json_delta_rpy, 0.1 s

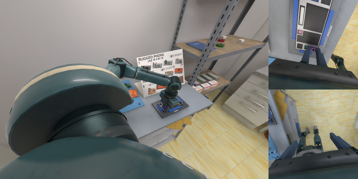R 327 -130 370, 0 0 -100, 0 -100 0, 110. L 450 290 39, 0 0 -100, -12 -99 0, 21. Base. Head 58 43. Camera 72 70 563, 39 62 -68, 85 -53 0

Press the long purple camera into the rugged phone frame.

{"left": {"position": {"x": -0.4, "y": 0.2, "z": -3.7}, "grip": 0.00}, "base": {"forward": -0.1, "left": -0.1, "turn_left": 0.0}}
